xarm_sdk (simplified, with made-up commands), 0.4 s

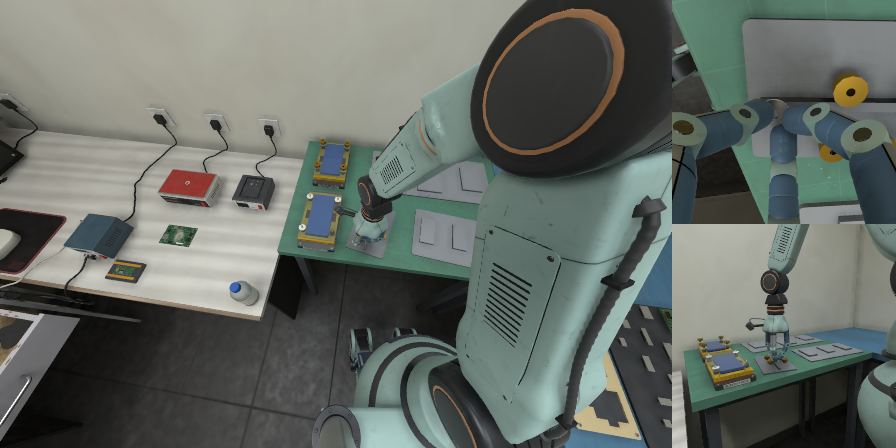R 339 114 873, 1 0 -100, 65 -76 1, 6, tips 0 -16 147, 7 4 146, -8 4 147. Base. Camera 38 209 1503, 49 0 -87, -1 -100 0
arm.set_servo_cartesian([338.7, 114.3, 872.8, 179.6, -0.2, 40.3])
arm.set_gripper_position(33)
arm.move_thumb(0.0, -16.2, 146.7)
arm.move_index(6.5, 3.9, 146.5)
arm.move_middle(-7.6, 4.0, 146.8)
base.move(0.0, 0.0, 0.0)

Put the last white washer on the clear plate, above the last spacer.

arm.set_servo_cartesian([361.4, 188.4, 901.2, 179.9, 0.2, 40.3])
arm.set_gripper_position(0)
arm.move_thumb(0.0, -12.5, 145.2)
arm.move_index(2.5, 1.7, 144.1)
arm.move_middle(-2.8, 1.0, 144.2)
